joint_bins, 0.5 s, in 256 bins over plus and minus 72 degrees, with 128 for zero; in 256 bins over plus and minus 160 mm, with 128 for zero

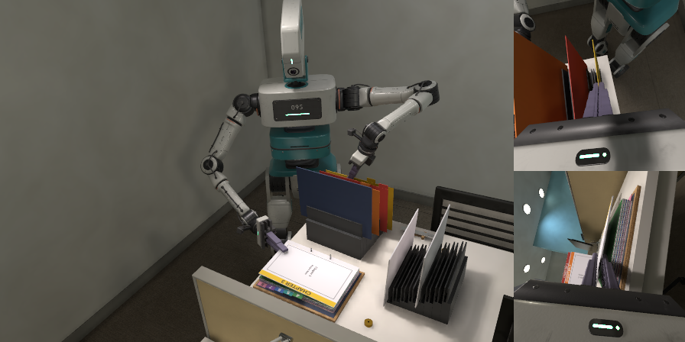R joints 34 33 -78 74 70 31 68, 594 -63 806, 80 60 -2, 3 -7 -100, 10. L joints 116 63 -121 119 -59 73 -76, 326 206 954, -26 -32 -91, -84 54 5, 0. Torso joints 369. Base. Camera 1846 84 1891, -86 -14 -50, -11 99 -11

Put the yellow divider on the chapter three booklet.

124 144 127 138 122 135 133 40 138 127 136 126 139 141 132 0 128 128 128 128
